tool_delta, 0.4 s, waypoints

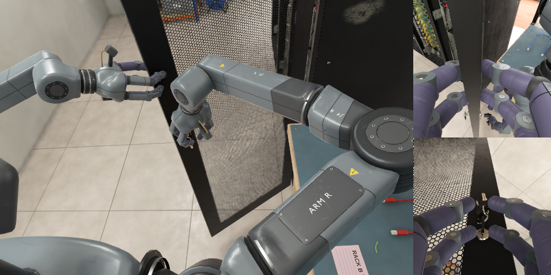R -157 677 605, -19 94 28, -83 0 -56, 16, tips 22 -18 176, 22 17 176, -22 18 176, -22 -17 176. L -210 475 637, 76 47 45, 52 -1 -86, 0, tips 22 5 173, 22 -12 175, -22 -13 174, -22 4 174. Camera 854, -12 75 65, 99 16 0

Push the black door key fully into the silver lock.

R519494498500500500484t500510500i500491500m500494500r500508500 L500501498500499501500t500481489i500540475m500531484r500464476
